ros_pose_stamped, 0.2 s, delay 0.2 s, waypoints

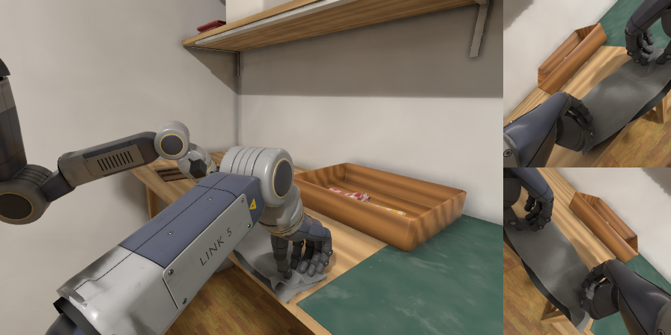R 490 -107 776, 3 2 -100, 97 24 3, 13, tips 16 36 122, 21 64 124, 4 66 124, -13 64 121, -27 66 109. L 495 86 778, 4 -1 -100, -97 24 -4, 11, tips 16 -37 122, 21 -62 124, 4 -65 124, -13 -63 122, -28 -65 109. Base. Camera 198 -392 1070, 56 78 -27, 81 -58 1
right_pose: {position: {x: 0.4904, y: -0.1072, z: 0.7763}, orientation: {x: 0.614, y: 0.789, z: 0.017, w: 0.006}}
right_gripper: {position: 0.0134}
right_thumb: {thumb_x: 0.0161, thumb_y: 0.0364, thumb_z: 0.1217}
right_index: {index_x: 0.0211, index_y: 0.0636, index_z: 0.1243}
right_middle: {middle_x: 0.0042, middle_y: 0.0660, middle_z: 0.1242}
right_ring: {ring_x: -0.0127, ring_y: 0.0641, ring_z: 0.1215}
right_little: {little_x: -0.0272, little_y: 0.0663, little_z: 0.1095}
left_pose: {position: {x: 0.4954, y: 0.0860, z: 0.7776}, orientation: {x: -0.615, y: 0.788, z: -0.016, w: 0.011}}
left_gripper: {position: 0.0109}
left_thumb: {thumb_x: 0.0163, thumb_y: -0.0372, thumb_z: 0.1219}
left_index: {index_x: 0.0209, index_y: -0.0616, index_z: 0.1237}
left_middle: {middle_x: 0.0042, middle_y: -0.0646, middle_z: 0.1238}
left_ring: {ring_x: -0.0127, ring_y: -0.0628, ring_z: 0.1215}
left_little: {little_x: -0.0281, little_y: -0.0649, little_z: 0.1092}
base: {forward: 0.0000, left: 0.0000, turn_left: 0.000}

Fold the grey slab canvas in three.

right_pose: {position: {x: 0.4902, y: -0.1066, z: 0.7768}, orientation: {x: 0.614, y: 0.789, z: 0.014, w: 0.006}}
right_gripper: {position: 0.0036}
right_thumb: {thumb_x: 0.0161, thumb_y: 0.0418, thumb_z: 0.1207}
right_index: {index_x: 0.0211, index_y: 0.0596, index_z: 0.1233}
right_middle: {middle_x: 0.0042, middle_y: 0.0609, middle_z: 0.1243}
right_ring: {ring_x: -0.0127, ring_y: 0.0611, ring_z: 0.1215}
right_little: {little_x: -0.0272, little_y: 0.0615, little_z: 0.1095}
left_pose: {position: {x: 0.4954, y: 0.0860, z: 0.7770}, orientation: {x: -0.615, y: 0.788, z: -0.018, w: 0.013}}
left_gripper: {position: 0.0151}
left_thumb: {thumb_x: 0.0155, thumb_y: -0.0351, thumb_z: 0.1232}
left_index: {index_x: 0.0209, index_y: -0.0620, index_z: 0.1253}
left_middle: {middle_x: 0.0042, middle_y: -0.0623, middle_z: 0.1255}
left_ring: {ring_x: -0.0127, ring_y: -0.0587, ring_z: 0.1215}
left_little: {little_x: -0.0273, little_y: -0.0607, little_z: 0.1093}
base: {forward: 0.0004, left: 0.0000, turn_left: 0.000}
